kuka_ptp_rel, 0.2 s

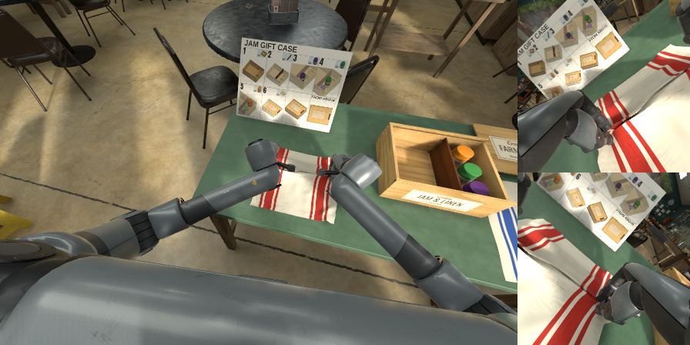R joints 7 38 -38 108 6 -65 54, 529 -198 34, -2 0 -100, 100 -8 -2, 0, tips 16 38 124, 24 52 125, 6 51 125, -14 43 56. L joints 22 21 -52 96 -1 -69 56, 548 25 34, 0 1 -100, -100 9 0, 0, tips 16 -34 125, 24 -50 125, 6 -48 125, -14 -43 56. Torso joints 745. Base. Head 8 58. Camera 119 10 666, 52 7 -85, 14 -99 0

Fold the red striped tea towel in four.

R: PTP_REL {A1 4.69, A2 -0.15, A3 1.93, A4 -0.61, A5 3.91, A6 -3.36, A7 -2.08}
L: PTP_REL {A1 4.70, A2 -1.21, A3 2.73, A4 -1.27, A5 4.03, A6 -2.76, A7 -2.79}
